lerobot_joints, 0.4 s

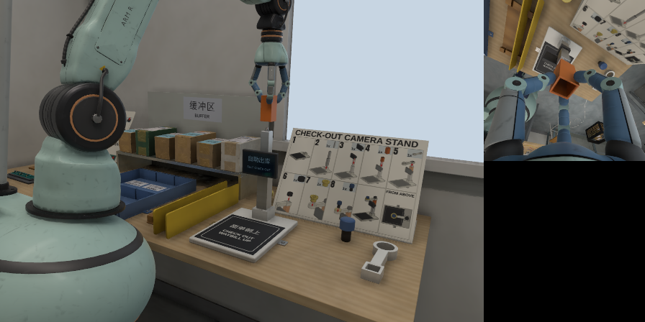R joints 16 13 86 2 74 74, 464 -133 374, 0 -1 -100, -1 -100 1, 34, tips 0 -24 145, 23 12 146, -22 11 146. Torso joints 266. Base. Camera -420 -565 420, 84 49 -23, 51 -86 3
{"j1.pos": 16.3, "j2.pos": 12.6, "j3.pos": 85.8, "j4.pos": 2.1, "j5.pos": 73.7, "j6.pos": 73.9, "grip.pos": 24, "thumb_x.pos": 0.0, "thumb_y.pos": -23.8, "thumb_z.pos": 144.9, "index_x.pos": 22.8, "index_y.pos": 12.2, "index_z.pos": 145.5, "middle_x.pos": -22.1, "middle_y.pos": 11.4, "middle_z.pos": 145.8, "t1.pos": 265.8, "forward.pos": 0.0, "left.pos": 0.0, "turn_left.pos": 0.0}

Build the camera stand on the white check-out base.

{"j1.pos": 15.9, "j2.pos": 13.1, "j3.pos": 87.8, "j4.pos": 2.4, "j5.pos": 71.0, "j6.pos": 74.1, "grip.pos": 13, "thumb_x.pos": 0.0, "thumb_y.pos": -16.8, "thumb_z.pos": 142.2, "index_x.pos": 9.9, "index_y.pos": 7.8, "index_z.pos": 140.5, "middle_x.pos": -8.1, "middle_y.pos": 6.3, "middle_z.pos": 139.9, "t1.pos": 265.8, "forward.pos": -0.1, "left.pos": -0.1, "turn_left.pos": 0.0}
